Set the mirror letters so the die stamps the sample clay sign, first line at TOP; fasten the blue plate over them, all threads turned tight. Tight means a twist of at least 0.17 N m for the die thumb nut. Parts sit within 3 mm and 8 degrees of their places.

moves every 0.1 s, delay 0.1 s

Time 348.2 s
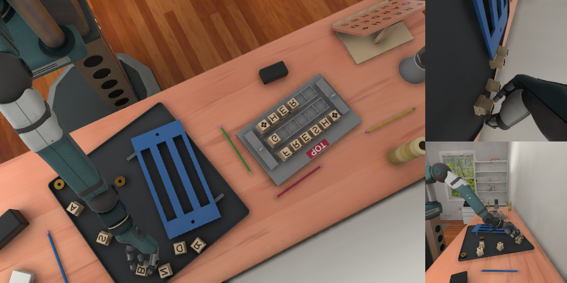C576 R459765227486560421598496479017t515525625i515570625m507543574e407664321

Rt500505500i500495500
Rt500505500i500495500
Rt500501499i500498499
R500500500
R500500500503501499500m500500499
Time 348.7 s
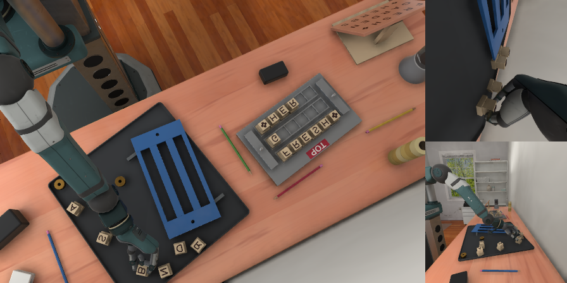C576 R459765227486560421598496479012t515528625i515566626m507543574e407665321

R500499499508503498500t500501500i500499500
R500498498514507496500
R500498497519510494500
R500498496523515492500
R500497496525518490500
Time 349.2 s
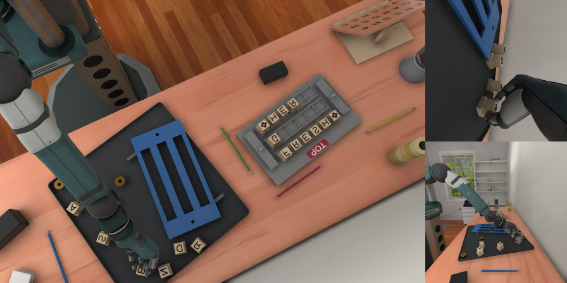C576 R459765227483573434595495470013t515527624i515566625m507543573e406664321

R500497496525522488500
R500498496523524486500
R499499496520525485500
R498499496517526485500
R498499497514524485500
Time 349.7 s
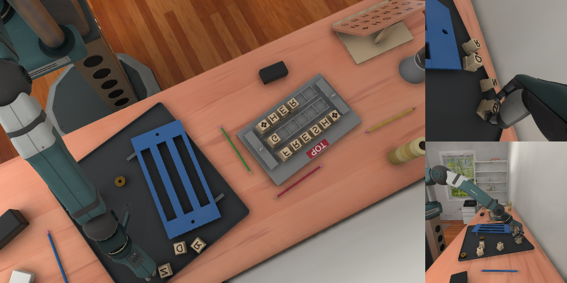C576 R459765226485596477576496435013t515527625i515566625m507543573e405668319

R498499498510522486500
R498500499507516489500
R498500499504511493500
R499500500502505497500
R499499500
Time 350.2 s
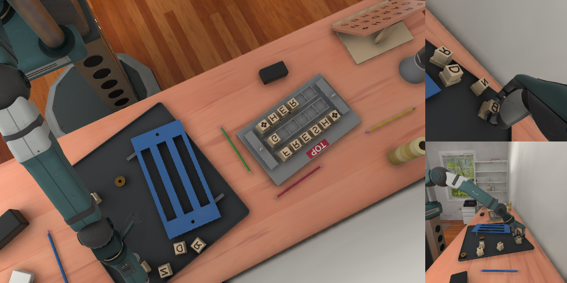C576 R459765226502600496549496413013t515527625i515566625m507543573e403669318

R500492500500500500500
R500484500
R500472501
R499463502
R495457507500499501500
